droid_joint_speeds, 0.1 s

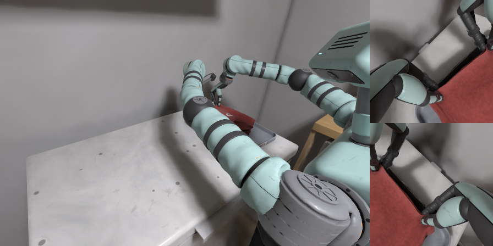R joints 108 53 -77 66 128 -92 63, 665 -155 59, -41 16 -90, 91 12 -40, 0, tips 10 32 105, 16 42 105, 3 42 106. L joints 113 21 -67 39 118 -97 68, 671 -36 60, -41 -15 -90, -91 16 39, 0, tips 13 -30 106, 17 -43 106, 4 -43 106. Torso joints 118. Base. Camera 104 496 447, 67 -54 -51, -60 -80 5

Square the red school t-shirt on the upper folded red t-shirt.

[-0.01, 0.03, 0.01, 0.08, -0.14, 0.10, -0.01, 1.00, -0.003, -0.051, 0.011, 0.006, 0.058, 0.011, -0.002, 0.031, 0.005, 0.01, -0.02, -0.01, -0.01, -0.07, 0.06, -0.03, 0.95, -0.002, 0.047, 0.009, 0.004, -0.052, 0.012, -0.001, -0.026, 0.003, 0.000, 0.000, 0.000, 0.00]
